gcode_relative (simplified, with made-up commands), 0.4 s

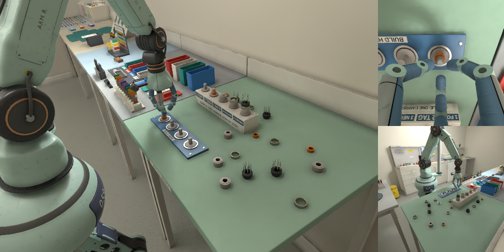R 303 273 52, 0 1 -100, 23 97 1, 23, tips 0 -21 146, 17 10 145, -16 9 145. Base. Camera 259 -559 497, 13 83 -54, 97 -22 -11

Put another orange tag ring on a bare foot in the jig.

G91 G1 X67.7 Y23.4 Z40.3 A0.2 B-0.1 C-1.8 S28.4
M100 (index) 1.2 1.6 0.1
M100 (middle) -1.1 0.6 0.6
